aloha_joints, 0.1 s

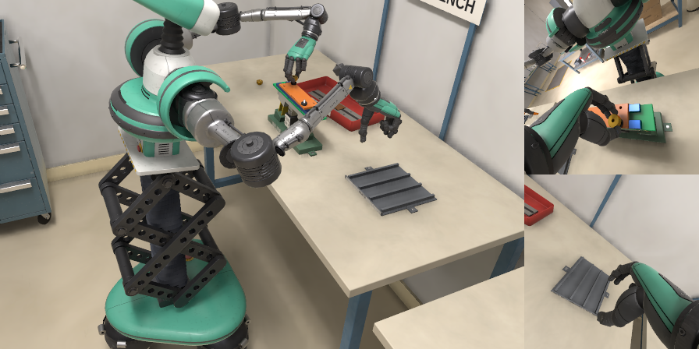R joints 92 88 -65 109 82 -74 22, 491 -410 1074, 1 0 -100, 100 -1 1, 65, tips 15 6 125, 24 86 126, 6 87 125, -10 40 66, -21 39 59. L joints 106 21 -88 63 132 -108 -101, 488 65 1046, -1 0 -100, 89 46 -1, 20, tips 15 -28 124, 23 -63 125, 6 -63 125, -10 -43 56, -22 -42 50. Torso joints 233. Base. Camera -279 -1309 1750, 35 73 -58, 91 -42 2
[1.856, 0.367, -1.540, 1.103, 2.303, -1.890, -1.768, 0.21, 0.015, -0.028, 0.124, 0.023, -0.063, 0.125, 0.006, -0.063, 0.125, -0.010, -0.043, 0.056, -0.022, -0.042, 0.050, 1.613, 1.539, -1.128, 1.906, 1.436, -1.293, 0.389, 0.68, 0.015, 0.006, 0.125, 0.024, 0.086, 0.126, 0.006, 0.087, 0.125, -0.010, 0.040, 0.066, -0.021, 0.039, 0.059, 0.233, 0.000, 0.000, 0.000]

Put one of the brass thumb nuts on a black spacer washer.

[1.860, 0.379, -1.543, 1.125, 2.296, -1.865, -1.734, 0.05, 0.015, -0.038, 0.121, 0.023, -0.058, 0.123, 0.006, -0.060, 0.124, -0.010, -0.043, 0.056, -0.022, -0.042, 0.050, 1.613, 1.541, -1.129, 1.907, 1.438, -1.292, 0.388, 0.68, 0.016, 0.006, 0.125, 0.024, 0.086, 0.126, 0.006, 0.087, 0.125, -0.010, 0.040, 0.066, -0.021, 0.039, 0.058, 0.233, 0.000, 0.000, 0.000]
